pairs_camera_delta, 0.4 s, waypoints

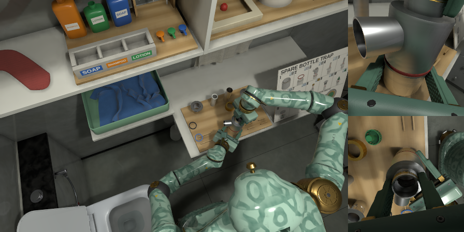R 301 14 1052, 1 42 91, 45 81 -38, 40. L 299 59 1135, 56 -62 56, 82 52 -25, 62. Base. Camera 1898, -1 -43 -90

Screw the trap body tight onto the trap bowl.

R: position x=+0 y=+0 z=+1 rotation rx=+0.3 ry=+20.8 rz=+45.4 grip=-10 | L: position x=+0 y=+0 z=-1 rotation rx=+0.2 ry=+0.1 rz=-0.1 grip=-10 | base forward=+0 left=+0 turn_left=+0.0
